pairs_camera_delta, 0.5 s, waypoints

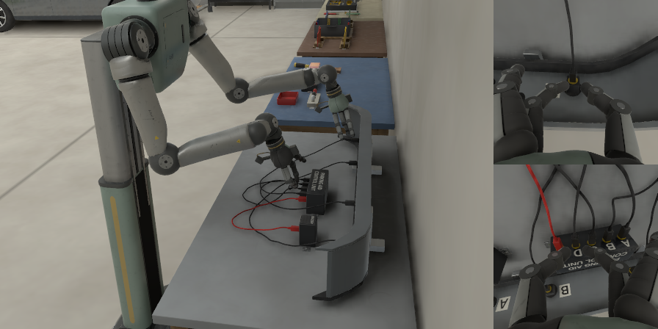R 164 57 1768, 44 79 43, 20 -55 81, 16, tips 0 -17 143, 23 103 129, 0 18 146, -23 103 129. L 406 -145 2088, 42 86 30, 24 -43 87, 17, tips 0 17 144, 23 -81 143, 0 -18 146, -23 -89 140. Base. Camera 896, -4 -91 -42

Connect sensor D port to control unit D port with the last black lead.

R: position x=-50 y=-27 z=-35 rotation rx=-6.1 ry=+13.8 rz=+9.2 grip=+28 thumb thumb_x=+0 thumb_y=-15 thumb_z=+1 index index_x=+0 index_y=+0 index_z=+0 middle middle_x=+0 middle_y=+13 middle_z=+0 ring ring_x=+0 ring_y=+0 ring_z=+0 | L: position x=-40 y=-55 z=+21 rotation rx=+0.1 ry=-0.3 rz=+0.4 grip=+28 thumb thumb_x=+0 thumb_y=+16 thumb_z=+1 index index_x=+0 index_y=-21 index_z=-13 middle middle_x=+0 middle_y=-12 middle_z=+0 ring ring_x=+0 ring_y=-12 ring_z=-9 | base forward=+0 left=+0 turn_left=+0.0
